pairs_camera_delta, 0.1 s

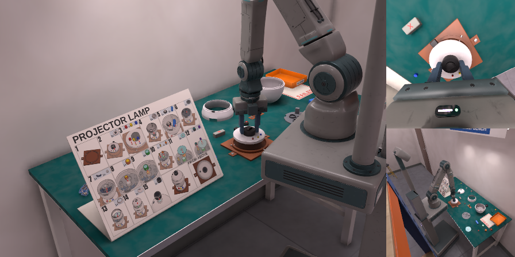R 198 3 1478, 5 87 49, 99 -11 10, 43. Base. Camera 790, -5 -88 -48

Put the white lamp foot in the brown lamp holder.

position x=+5 y=+2 z=-1 rotation rx=-0.1 ry=+1.0 rz=+0.4 grip=-10 | base forward=+0 left=+0 turn_left=+0.0
